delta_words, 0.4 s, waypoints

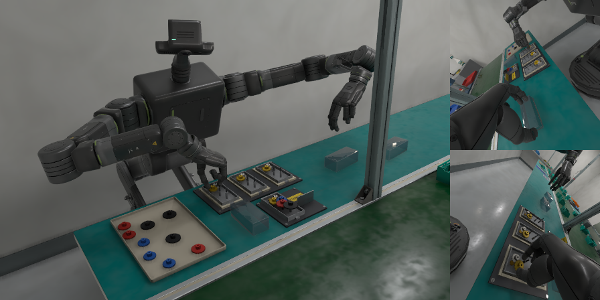R -76 624 1085, 0 100 0, 92 0 38, 9, tips 15 29 125, 15 64 126, 6 43 73, -10 41 65, -22 40 58. L 349 540 1286, 0 100 0, 74 0 67, 59, tips 15 -10 125, 24 -84 125, 6 -84 125, -10 -40 66, -21 -39 60. Base. Camera 661, -3 43 90, 100 7 0

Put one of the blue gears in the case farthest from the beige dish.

R left 1 up 50 near 1 open 1t501500500i500500500m500500500r500499501l501499501 L open 1t500500500i500501500m500500500r500500500l500500500 B500500500
